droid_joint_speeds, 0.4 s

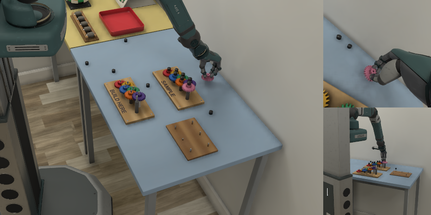R joints -16 83 68 -8 0, 690 197 51, 0 0 -100, 96 28 0, 12, tips 16 33 124, 24 63 126, 6 56 124. Torso joints 825. Base. Camera 280 -1133 1096, 12 73 -67, 99 -12 6

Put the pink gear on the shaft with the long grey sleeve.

[0.10, -0.66, 1.02, -0.37, 0.01, 1.00, 0.000, 0.000, 0.000, 0.000, 0.000, 0.000, 0.000, 0.000, 0.000, 0.000, 0.000, 0.000, 0.000]
